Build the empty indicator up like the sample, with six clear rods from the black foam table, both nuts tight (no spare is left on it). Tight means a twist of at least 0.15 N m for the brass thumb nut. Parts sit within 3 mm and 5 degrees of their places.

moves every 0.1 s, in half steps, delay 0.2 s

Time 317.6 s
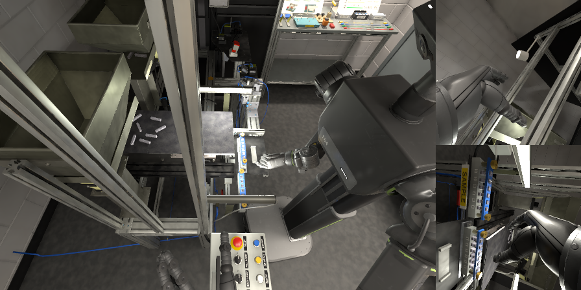C556 R559698364460564566414500448041t513502605i513576606m506536562r492534555l482533550e643656404 L496584260469487594584543533080t513510603i518411604m503411605r489410602l476412586e585650226

hold
hold
hold
hold
hold
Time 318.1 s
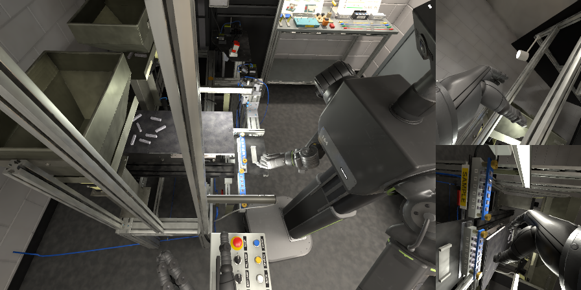C556 R559698364460564566414500448041t513502605i513576606m506536562r492534555l482533550e643656404 L496584260469487594584543533080t513510603i518411604m503411605r489410602l476412586e585650226

hold
hold
hold
hold
hold
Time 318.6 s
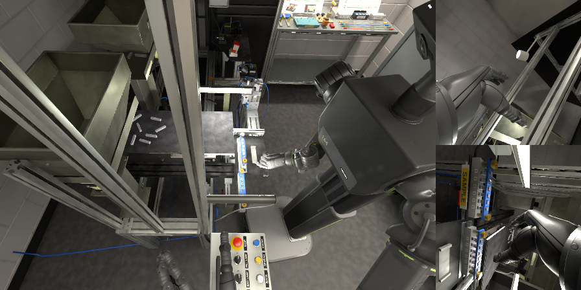C556 R559698364460564566414500448041t513502605i513576606m506536562r492534555l482533550e643656404 L496584260469487594584543533080t513510603i518411604m503411605r489410602l476412586e585650226

done
